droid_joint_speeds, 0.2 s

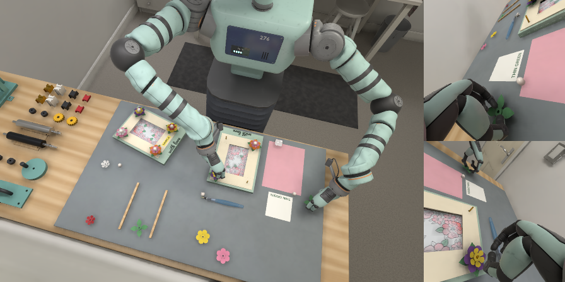R joints 99 43 -107 104 -134 36 -127, 490 -18 75, 0 0 -100, 71 70 0, 0, tips 14 30 90, 16 46 91, 6 36 59. L joints 26 65 -28 95 91 -59 2, 499 343 23, 0 0 -100, -82 57 0, 8, tips 15 -23 92, 16 -50 94, 5 -37 61. Torso joints 278. Base. Camera 812 14 911, -46 -8 -88, -24 97 4

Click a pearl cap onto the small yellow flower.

[0.03, 0.31, -0.13, -0.12, 0.39, -0.23, -0.27, 0.78, 0.000, -0.022, 0.000, -0.001, 0.033, 0.000, 0.000, 0.000, 0.011, 0.27, 0.17, -0.05, 0.40, 0.08, -0.30, 0.52, 1.00, 0.000, 0.000, 0.000, 0.000, 0.000, 0.000, 0.000, 0.000, -0.008, 0.000, 0.000, 0.000, 0.00]
